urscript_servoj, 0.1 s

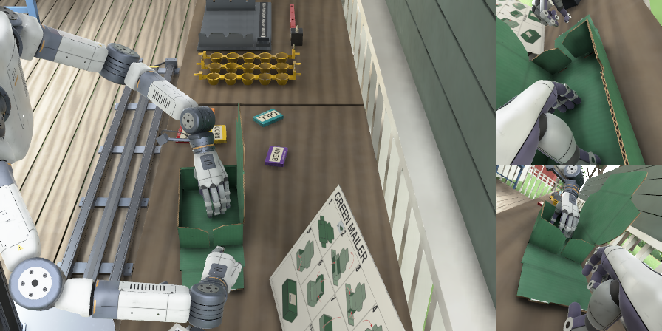R joints 20 47 -18 65 117 -76 -88, 516 -339 36, 9 48 -88, 37 80 47, 28, tips 16 17 107, 16 77 108, 6 43 74, -10 40 66, -21 39 59. L joints 57 19 -80 76 81 -49 -36, 535 -40 16, 1 -1 -100, -13 99 -1, 82, tips 14 4 124, 21 -94 125, 4 -91 124, -13 -94 122, -28 -96 107. Torso joints 689. Base. Camera 408 -1395 1135, 14 79 -59, 98 -18 -1
servoj([0.3483, 0.8135, -0.3125, 1.1278, 2.0423, -1.3186, -1.5285]) # right
rq_move(180) # right
set_thumb([0.016, 0.017, 0.107]) # right
set_index([0.016, 0.077, 0.108]) # right
set_middle([0.006, 0.043, 0.074]) # right
set_ring([-0.010, 0.040, 0.066]) # right
set_little([-0.021, 0.039, 0.059]) # right
servoj([0.9984, 0.3372, -1.3891, 1.3259, 1.4176, -0.8533, -0.6215]) # left
rq_move(38) # left
set_thumb([0.014, 0.004, 0.124]) # left
set_index([0.021, -0.094, 0.125]) # left
set_middle([0.004, -0.091, 0.124]) # left
set_ring([-0.013, -0.094, 0.122]) # left
set_little([-0.028, -0.096, 0.107]) # left
set_torso([0.689])
set_base([0.000, 0.000, 0.0000])

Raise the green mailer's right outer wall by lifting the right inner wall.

servoj([0.3443, 0.8314, -0.3563, 1.1950, 1.9437, -1.2207, -1.4483]) # right
rq_move(179) # right
set_index([0.016, 0.077, 0.107]) # right
set_middle([0.007, 0.043, 0.074]) # right
set_ring([-0.010, 0.040, 0.065]) # right
set_little([-0.022, 0.039, 0.058]) # right
servoj([0.9781, 0.3253, -1.3973, 1.2835, 1.4272, -0.8492, -0.6555]) # left
rq_move(48) # left
set_thumb([0.015, -0.001, 0.125]) # left
set_index([0.021, -0.093, 0.126]) # left
set_middle([0.004, -0.094, 0.125]) # left
set_ring([-0.013, -0.095, 0.122]) # left
set_torso([0.688])
set_base([0.000, 0.000, 0.0001])
